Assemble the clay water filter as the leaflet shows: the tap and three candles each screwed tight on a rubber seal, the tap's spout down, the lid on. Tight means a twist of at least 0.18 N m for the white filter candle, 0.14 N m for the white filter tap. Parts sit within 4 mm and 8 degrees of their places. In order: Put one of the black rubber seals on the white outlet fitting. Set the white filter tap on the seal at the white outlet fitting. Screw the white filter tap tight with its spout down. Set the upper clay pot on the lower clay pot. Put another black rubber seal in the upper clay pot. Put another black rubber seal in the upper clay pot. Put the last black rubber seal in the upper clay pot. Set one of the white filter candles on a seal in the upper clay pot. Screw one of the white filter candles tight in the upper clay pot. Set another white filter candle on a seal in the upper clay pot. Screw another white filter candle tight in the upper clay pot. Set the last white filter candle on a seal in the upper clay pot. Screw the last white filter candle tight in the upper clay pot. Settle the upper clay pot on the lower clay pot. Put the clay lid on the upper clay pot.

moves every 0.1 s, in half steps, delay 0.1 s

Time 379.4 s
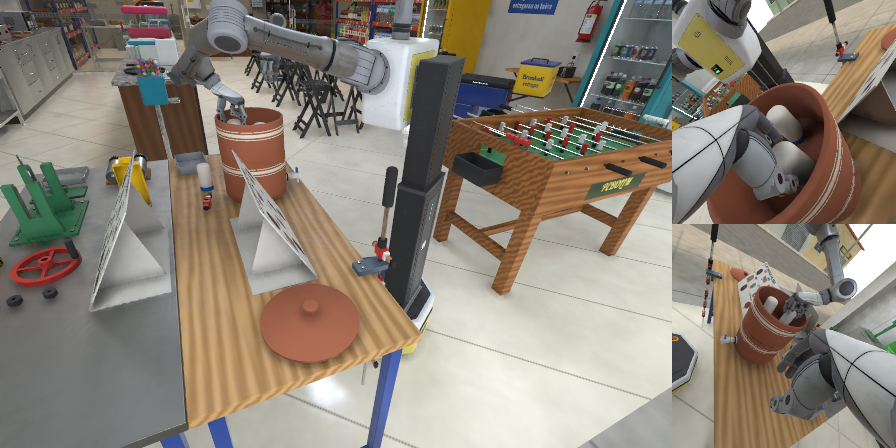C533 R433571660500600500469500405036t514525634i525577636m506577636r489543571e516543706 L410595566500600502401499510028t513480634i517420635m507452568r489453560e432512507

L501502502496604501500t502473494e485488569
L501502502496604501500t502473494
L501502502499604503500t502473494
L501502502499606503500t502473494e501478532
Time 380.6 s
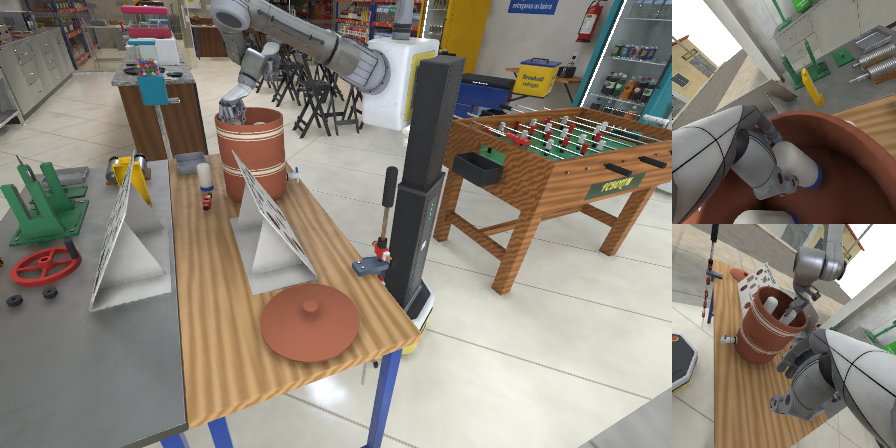C533 R433571660500600500470500405036t514525634i525577636m506577636r489543571e516543705 L409595566501600500577499564028t514480634i516420635m507452568r489453560e435498512

L503502503502604499500t502474494e539506409
L503502503502604499500t502474494
L505502502503606501500t502474494
L505502502503594501500t502473494
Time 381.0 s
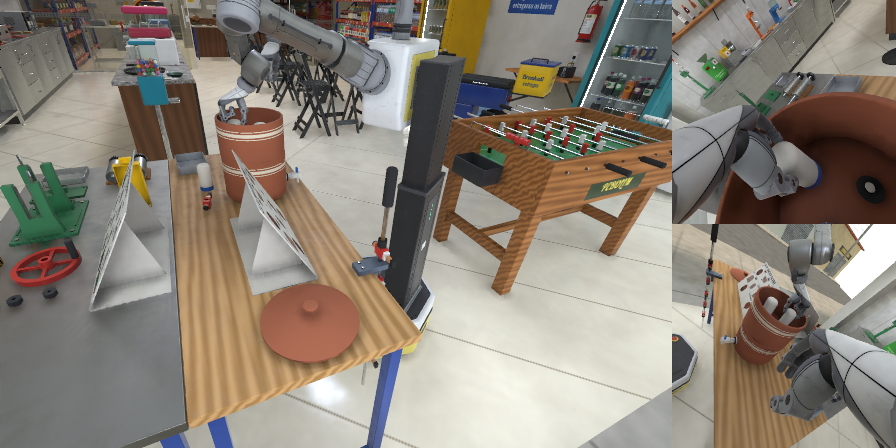C533 R433571660500600500470500405036t514525634i525577636m506577636r489543571e516543705 L410595566501600499600499491028t514480634i516420635m507452568r489453560e444499492

L505502502502572499500t501474494
L503502503502548499500t501474494
Lt501474494
Lt502473493
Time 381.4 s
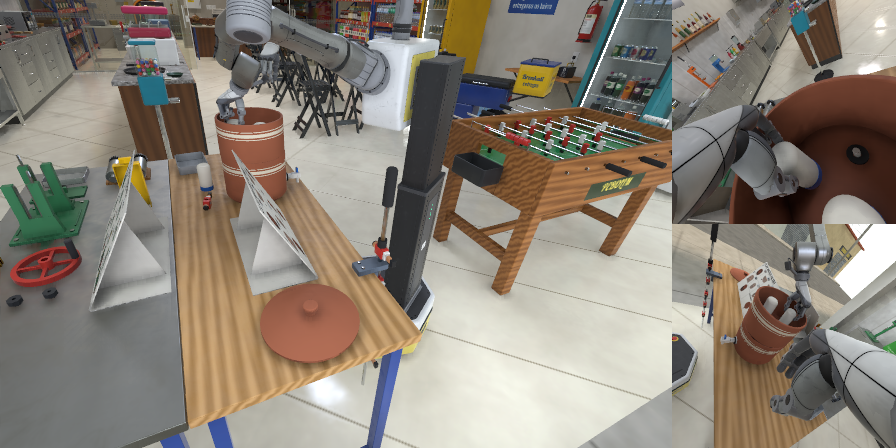C533 R433571660500600500469500405036t514525634i525577636m506577636r489543571e516543705 L409595566500600499585499447028t513481634i517420635m507452568r489453560e452504479

Lt502473493
Lt502473493
L504502501500502500500t500486498i501513498
Lt500500501i500500501
Lt500501500i500499500
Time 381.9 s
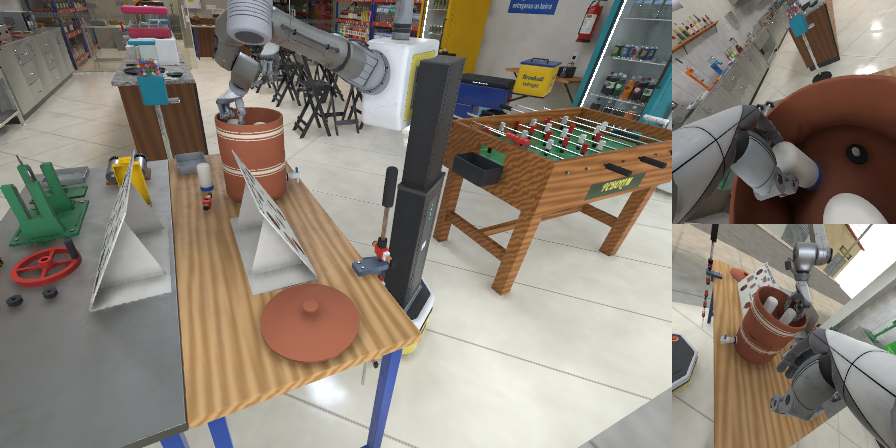C533 R433571660500600500469500405036t514525634i525577636m506577636r489543571e516543705 L409595566500600500584500446029t513481634i517420635m507452568r489453560e453504478

hold
Lt500500499i500500499
Lt500501500i500499500
Lt499504500i500495500m500500501
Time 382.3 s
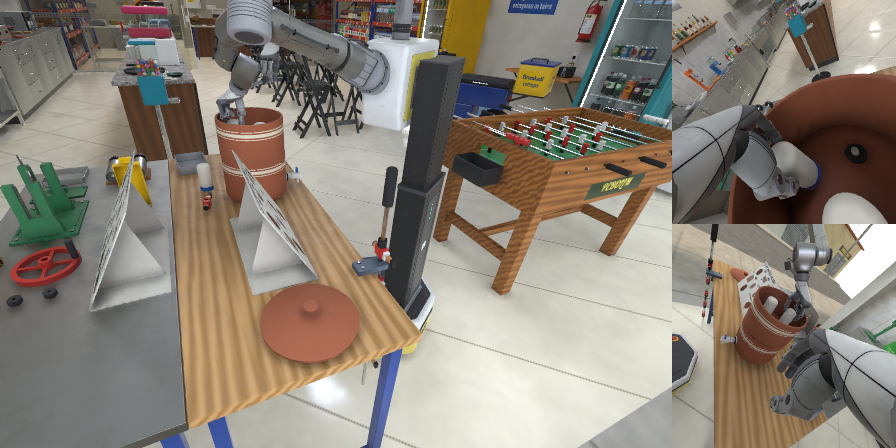C533 R433571660500600500469500405036t514525634i525577636m506577636r489543571e516543705 L410596566501600499584499446032t513483634i516418635m507452568r489453560e453504478

Lt499505500i500493500m500501506r500502505
L503498501t500503500i500495500
Lt500501500i500498500m500500506r500501506
Lt500499500m500500506r500501506
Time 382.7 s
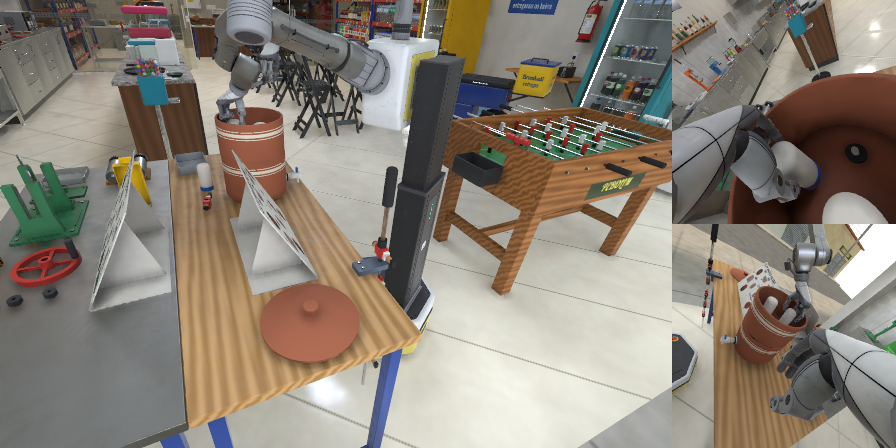C533 R433571660500600500469500405036t514525634i525577636m506577636r489543571e516543705 L410596566501600500584499446039t512487634i516412635m507453573r489455565e453504478

Lm500500506r500501505
Lr500501504
Lr500501502
L504498501500498500500m500500501
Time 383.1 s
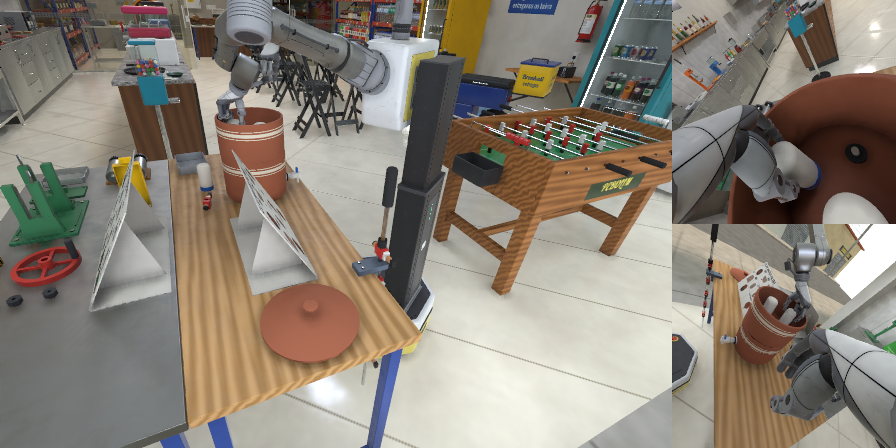C533 R433571660500600500469500405036t514525634i525577636m506577636r489543571e516543705 L409596566501600499584499446038t513487634i516412635m507453579r489456570e453504478

L504498501500496500500
L503498501500480500500
L503498501500450500500
L503498501500424500500
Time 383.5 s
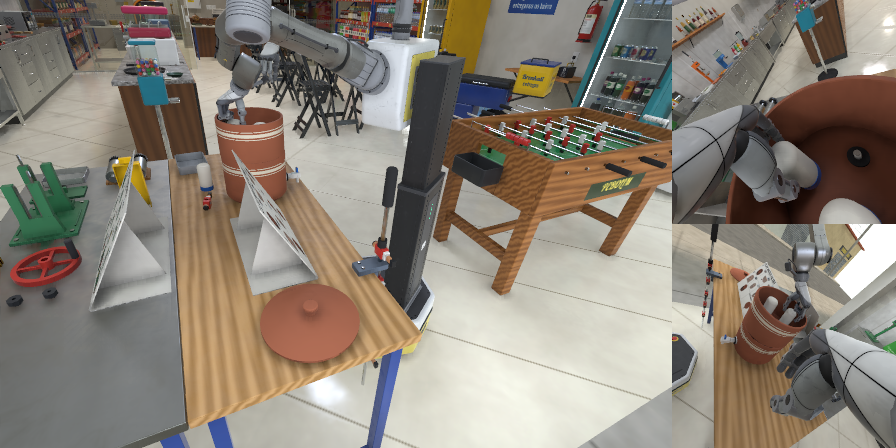C533 R433571660500600500469500405036t514525634i525577636m506577636r489543571e516543705 L410596566501600500590499456038t513486634i516412635m507453580r489457571e452504479

L503496503498410501500
L501496504498402501500
L503496501498398501500
L502496499496400501500e451492605
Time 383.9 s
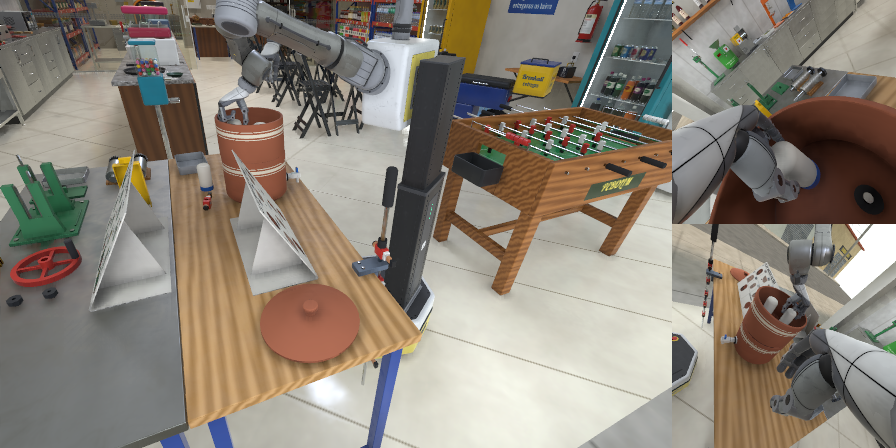C533 R433571660500600500469500405036t514525634i525577636m506577636r489543571e516543705 L409596566501600502597498523038t513486634i516412635m507453580r489457571e443501494

L504498499496400501500
L503498501496398501500
L503498501497400499500e470516575
L504498501499400498500
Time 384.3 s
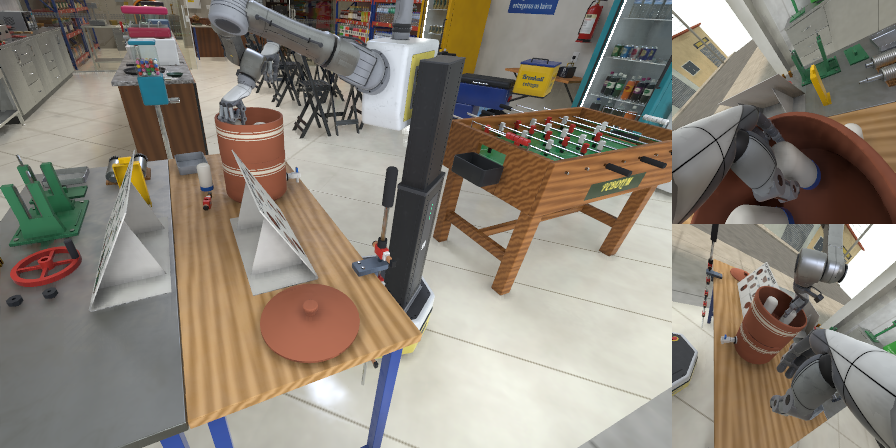C533 R433571660500600500469500405036t514525634i525577636m506577636r489543571e516543705 L409596566500600501555499583038t513487634i516412635m507453580r489457571e434501512

L504496499497400499500
L504498499497400499500
L504498501500400500500e486528520
L504498499500400500500
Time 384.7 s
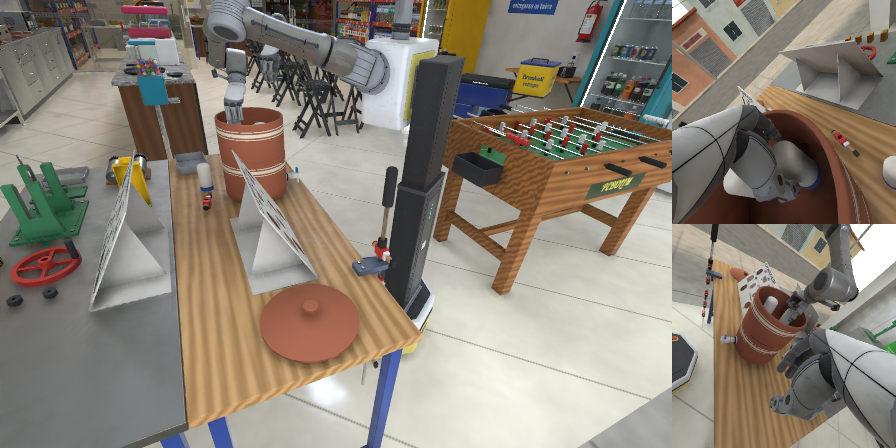C533 R433571660500600500469500405036t514525634i525577636m506577636r489543571e516543706 L409596566500600500483500599038t513486634i516412635m507453580r489457571e430506520

L504498499500400500500
L504498499502400499500
L502496499502398499500e500522472
L504496499502400499500
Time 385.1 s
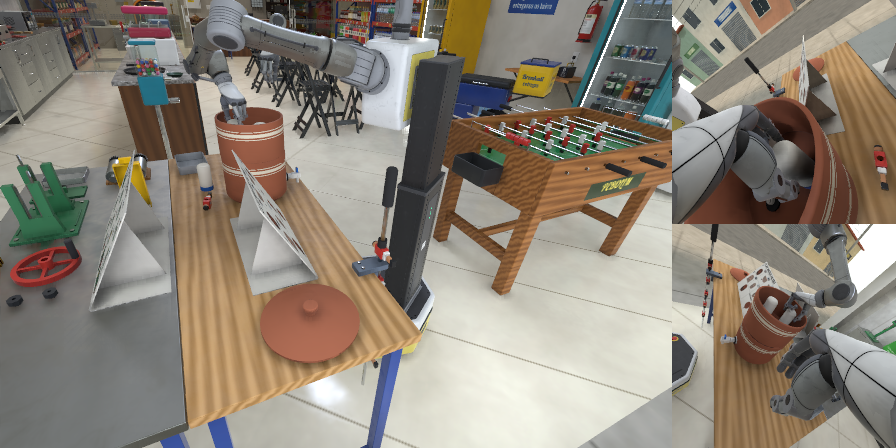C533 R433571660500600500469500405036t514525634i525577636m506577636r489543571e516543706 L410596566499600500420500560038t513486634i516412635m507453580r489457571e429512518

L504498501502400499500
L504498501503400501500
L504496499503398501500e523504436
L504496499503398501500
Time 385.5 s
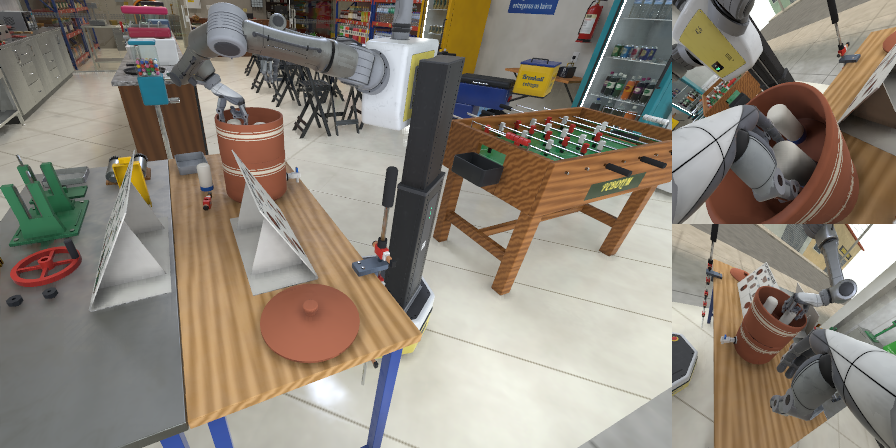C533 R433571660500600500469500405036t514525634i525577636m506577636r489543571e516543706 L410595566499600499401499489038t513486634i516412635m507453580r489457571e431514507

L503496501503400501500
L503496501503400501500
L502496499504400501500
L504496499504398501500e550488433
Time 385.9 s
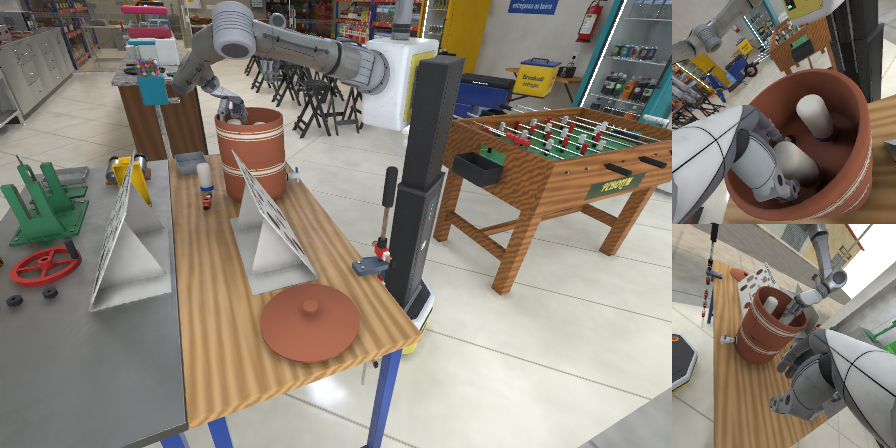C533 R433571660500600500469500405036t514525634i525577636m506577636r489543571e516543706 L410595566500600498435498424038t513486634i516412635m507453580r489457571e440513491

L504496499503398501500
L505494502503410501500
L505496502503432501500
L503496501503456503500
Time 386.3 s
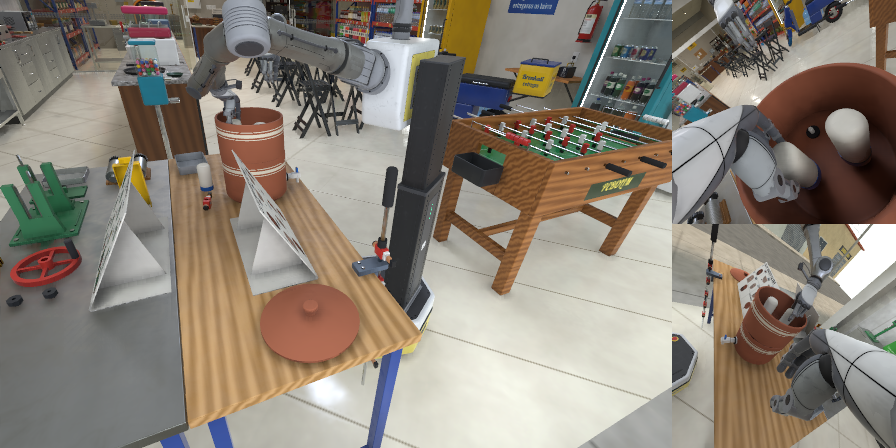C533 R433571660500600500469500405036t514525634i525577636m506577636r489543571e516543706 L410595566501600499499499400038t513486634i516412635m507453580r489457571e450511478

L501496502
hold
L504498501500500500500
hold
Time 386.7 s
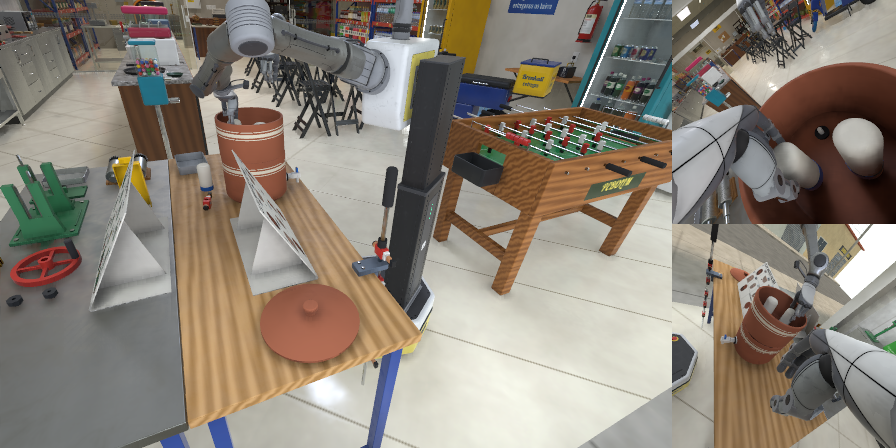C533 R432571660500600500470500405036t514525634i525577636m506577636r489543571e516543705 L410595566500600500512500401038t513486634i516412635m507453580r489457571e453510475

hold
Lt500499500i500504500
Lt500498500i500505500
Li500505500
Lt500498500i500505500
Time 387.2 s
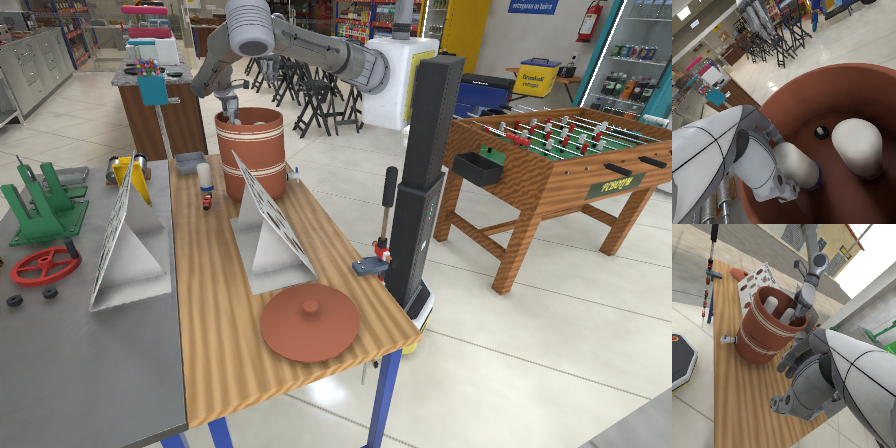C533 R433571660500600500469500405036t514525634i525577636m506577636r489543571e516543706 L410595566500600500513500401036t513486634i516415635m507453580r489457571e453510475

Lt500498500i500505500
Lt500498500i500505500
Lt501497500i500499500
Lt501496500i500499500
Lt500495500i500506499
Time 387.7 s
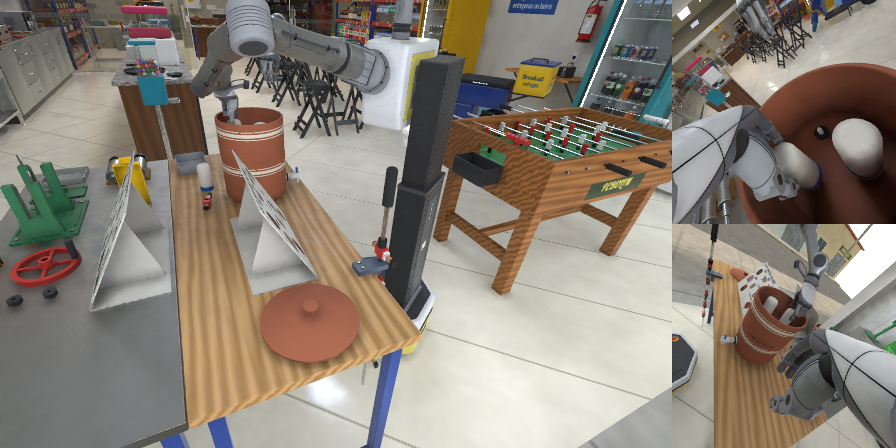C533 R433571660500600500469500405036t514525634i525577636m506577636r489543571e516543706 L410595566500600500512500401031t513483634i516418635m507453580r489457571e453510475

Lt501486498i502517497m500500497r500499497
Lt502477495i503526494r500500497
Lt501475494i503526493m500500496r500500497
Lt502473494i503527493m500500497r500500497
L504498499t502473494m500500497r500500497
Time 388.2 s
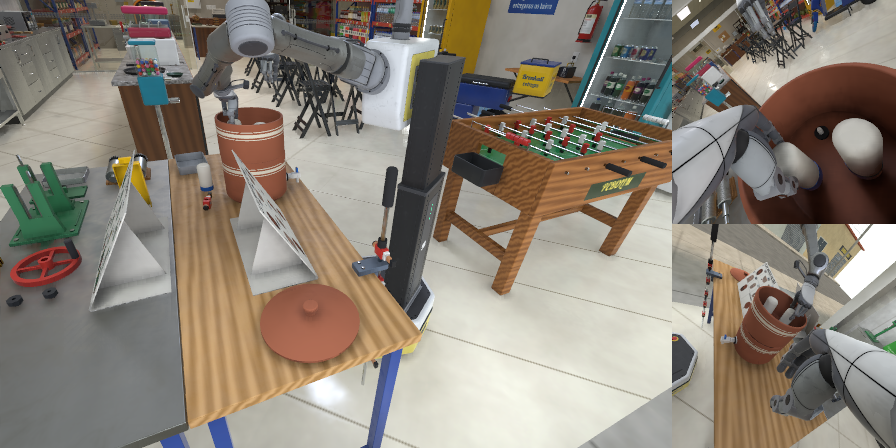C533 R433571660500600500469500405036t514525634i525577636m506577636r489543571e516543706 L410595566500600500513500401028t513482634i516421635m507453577r489456568e453510475

Lt502474494m500500497r500500497
L504498499t502474494m500500497r500499497
Lt502474494m500500497r500499497
L504498499t502474494m500500497r500499497
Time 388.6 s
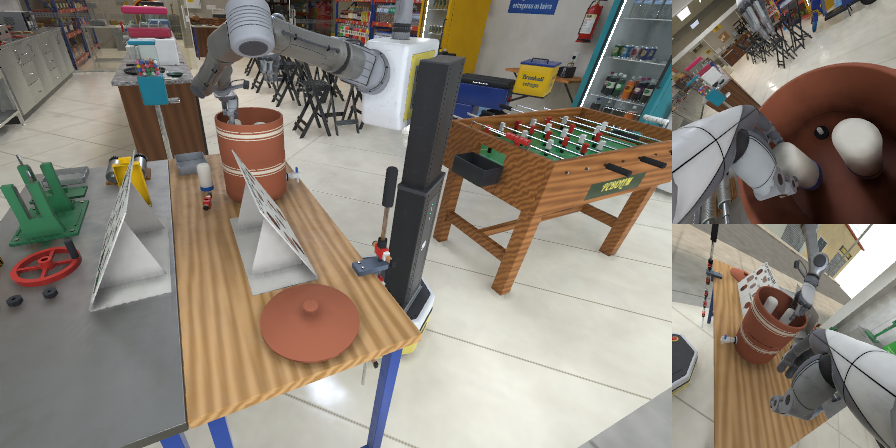C533 R433571660500600500469500405036t514525634i525577636m506577636r489543571e516543706 L410595566500600500512500401028t513481634i516421635m507453573r489456565e453510475

L504498499500514500500t502474494m500500497r500499497
L504498499500538500500t502475494m500500497
L504498499500564500500t502475494m500499498r500499499
L502498499498586501500t501475494m500499498r500499499
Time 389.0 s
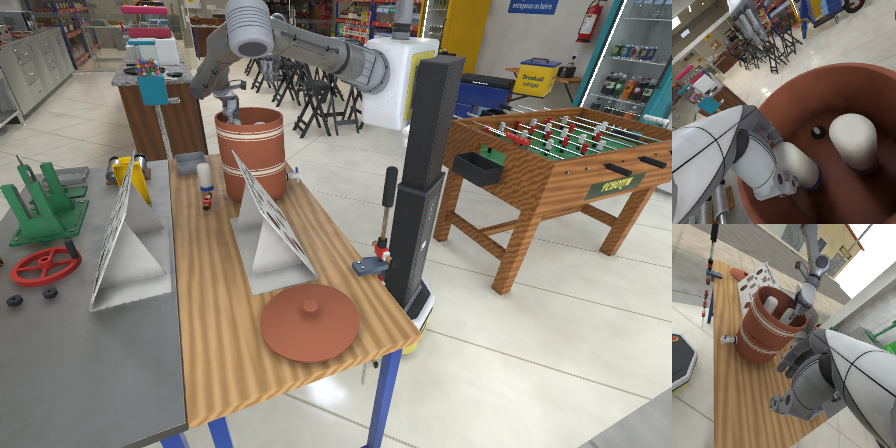C533 R433571660500600500469500405036t514525634i525577636m506577636r489543571e516543706 L410595566500600500499500400028t514481634i516420635m507453569r489455561e452511476

L502498499498598501500t501475494
L502498499500602500500t501476494i504528492
L500498500500602500500t501476494
L500498500498602501500t501476494e444508593
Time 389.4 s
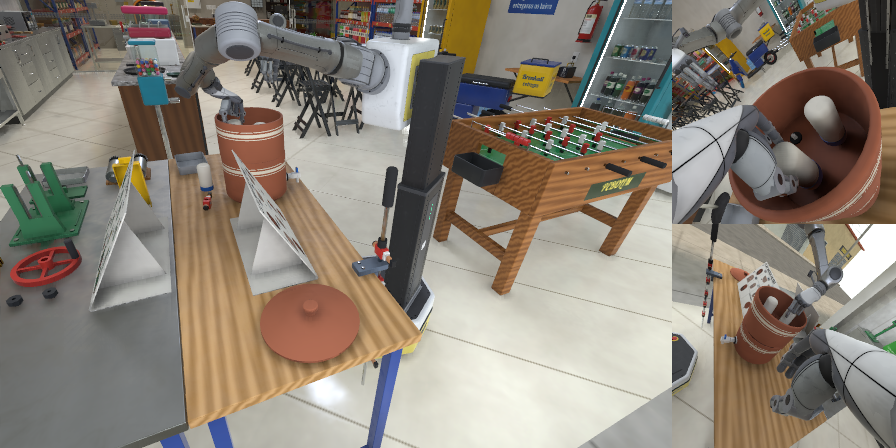C533 R433571660500600500469500405036t514525634i525577636m506577636r489543571e516543706 L410595566500600501435500424028t514480634i516420636m507452567r489454560e442514487

L500498500496602501500t501476495
L501498502496602501500t501476495
L501498502496602501500t501476495
L501498502496602501500t501475494e475490582
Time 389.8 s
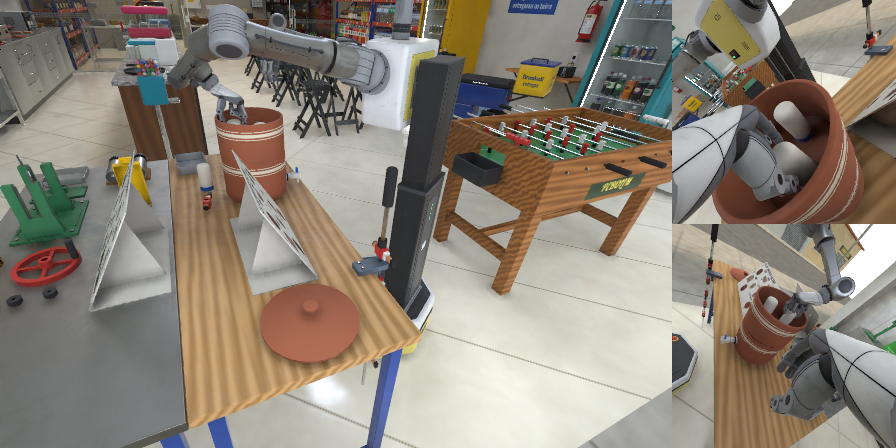C533 R433571660500600500469500405036t514525634i525577636m506577636r489543571e516543706 L410595566500600501401500490028t514480634i516420635m507452567r489454560e432515504

L499498503497602503500t501475494
L499498503499602503500t501475494
L501498504498602501500t501475494
L501498504499602503500t501475494e497478539
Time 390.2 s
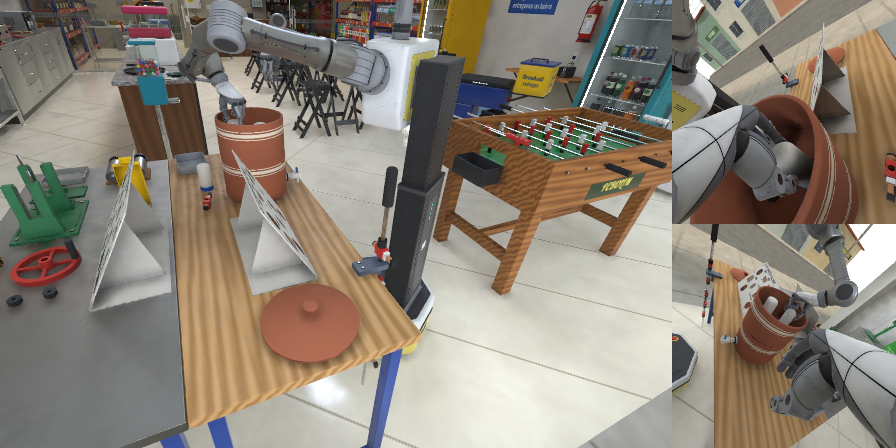C533 R433571660500600500470500405036t514525634i525577636m506577636r489543571e516543705 L410595565501600501421500562028t514480634i516420635m507452567r489454560e429513516

L501498504499602503500t501475494
L501498504499602503500t501475495
L502498506499602503500t501475494
L502498506501602502500t501475494e512472491
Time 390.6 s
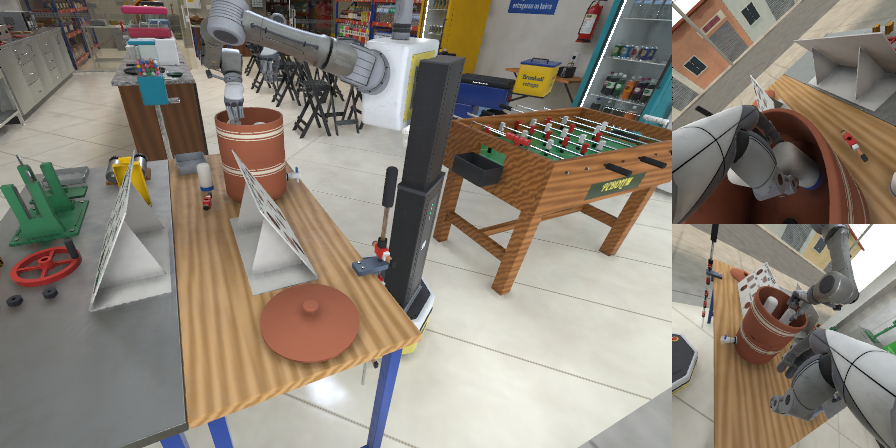C533 R433571660500600500470500405036t514525634i525577636m506577636r489543571e516543705 L410595565501600500486500599028t514481634i516420635m507452567r489454560e430508520

L504498505501604502500t501475494
L504496505501604502500t501475495
L504498505501602502500t501475495
L506498504503602501500t501475494e530490431
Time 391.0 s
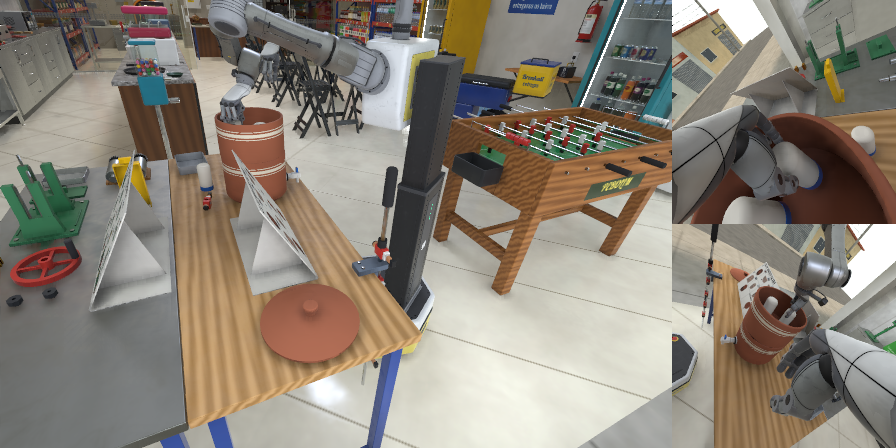C533 R433571660500600500470500405036t514525634i525577636m506577636r489543571e516543705 L409595566501600500559500581028t514480634i516420635m507452567r489454560e433502513

L506498504503602501500t501475494
L505498502503602501500t501475494
L505498502502604499500t501475494
L507498502502604499500t501475494e554516410
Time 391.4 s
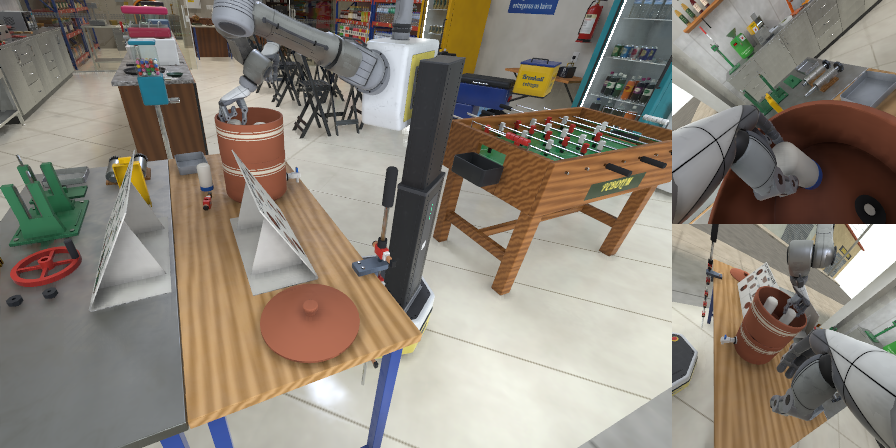C533 R433571660500600500469500405036t514525634i525577636m506577636r489543571e516543705 L409595566500600500598500518028t513481634i516420635m507452567r489454560e441502495

L507498502503592501500t501475494
L507498502503570501500t500475494
L506496500502544499500t500475494
L504496501504520499500t500475494
